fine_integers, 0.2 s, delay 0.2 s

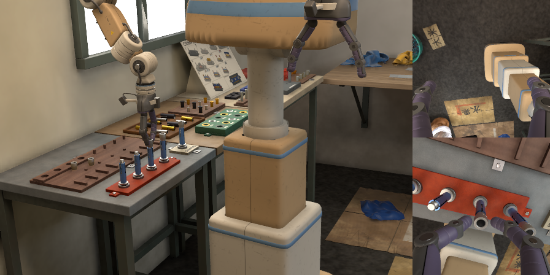R 55 -375 100, -2 0 -100, -95 -31 2, 26, tips 0 -21 146, 0 21 146. L 294 285 415, 0 0 -100, 0 -100 0, 126, tips 0 75 146, 0 -74 147. Base. Camera 1383 713 641, -79 -53 -30, -54 84 -3
5508,-37506,9975,25286,-18415,-250,2563,0,-2119,14566,0,2104,14643,29376,28490,41466,31412,11,-29,12610,0,7456,14602,0,-7402,14656,0,0,0

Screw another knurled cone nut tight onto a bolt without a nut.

5476,-37524,9951,30668,-6354,-214,2576,0,-2121,14561,0,2074,14633,29376,28508,41463,31407,12,-12,12610,0,7456,14602,0,-7402,14656,2,1,2
